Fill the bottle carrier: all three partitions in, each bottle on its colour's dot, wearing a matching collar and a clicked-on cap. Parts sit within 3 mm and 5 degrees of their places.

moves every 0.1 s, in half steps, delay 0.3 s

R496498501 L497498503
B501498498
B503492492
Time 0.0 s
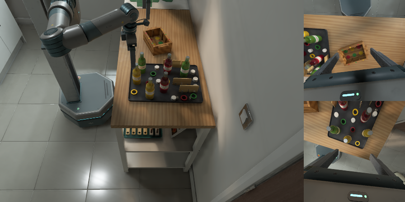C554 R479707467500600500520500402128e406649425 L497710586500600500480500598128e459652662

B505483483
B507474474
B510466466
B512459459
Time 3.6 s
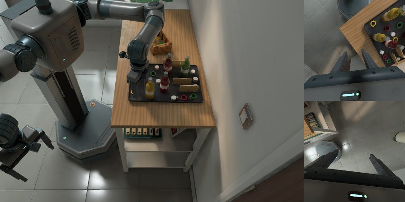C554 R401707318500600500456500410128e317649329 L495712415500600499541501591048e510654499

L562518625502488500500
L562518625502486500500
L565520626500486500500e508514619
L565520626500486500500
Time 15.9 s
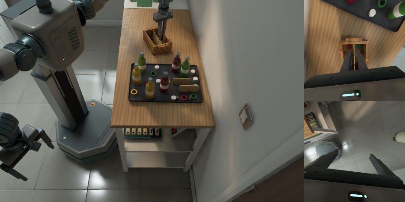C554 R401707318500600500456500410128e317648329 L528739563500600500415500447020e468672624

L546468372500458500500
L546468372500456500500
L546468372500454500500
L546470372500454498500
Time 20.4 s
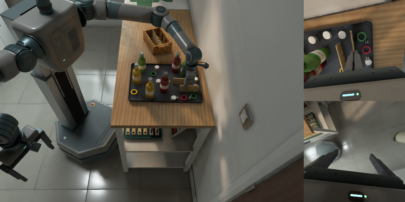C554 R401707318500600500456500410128e317650329 L564762466500600500500500400003e517683536

L481388540
L475384557498496500500e496438561
L470386571500496500500
L467386578500494502500
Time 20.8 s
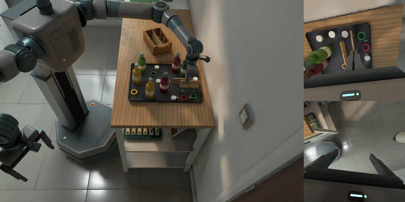C554 R401707318500600500456500410128e317650329 L562745470500600500501500400003e517675541

L465388578500494502500
L464392581500492502500
L458414592500490502500
L452440608500488502500
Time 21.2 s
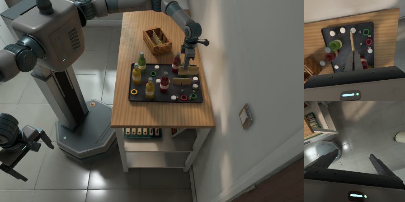C554 R401707318500600500456500410128e317650329 L558729480501600500504500400003e515666555

L447466622500488502500
L444484628500486502500
L443494631500486502500
L442500629500484502500e439508615
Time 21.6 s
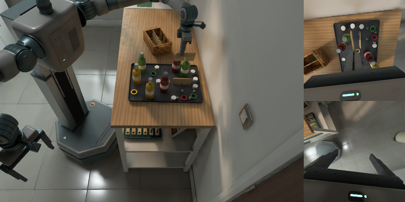C554 R401707318500600500456500410128e317650329 L550717499501600500511500401003e510661571

L442508629500484502500e432510613
L442516627500484502500
L442524627500484502500
L444524626500484502500
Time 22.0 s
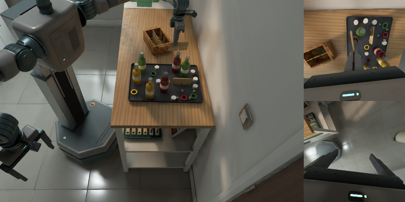C554 R401707318500600500456500410128e317649329 L540717521501600500519500402003e500662592

L444524626500484502500
L444524626500486502500
L444524626500486500500
L443526624500488500500
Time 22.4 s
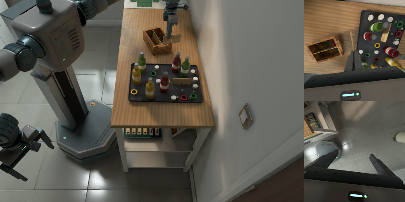C554 R401707318500600500456500410128e317649329 L531721542500600500528500404003e486666609

L445530624500488500500
L446538618500490502500
L454554599502492501500
L465570576
